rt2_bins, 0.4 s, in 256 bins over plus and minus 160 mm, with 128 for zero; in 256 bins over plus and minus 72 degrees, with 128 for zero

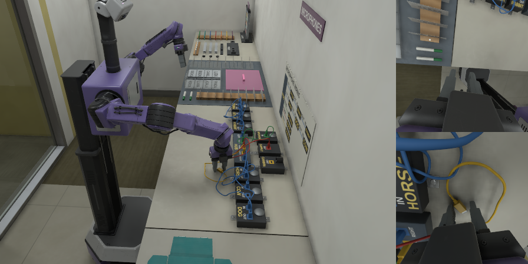R 535 -169 20, -4 12 -99, -95 -30 0, 34. L 310 490 263, 20 -22 -96, -6 -98 21, 28. Base. Camera 505 -1312 951, -5 84 -54, 100 6 0

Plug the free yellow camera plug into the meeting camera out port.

0 125 128 128 128 128 128 163 128 128 128 128 128 128 180 128 128 128
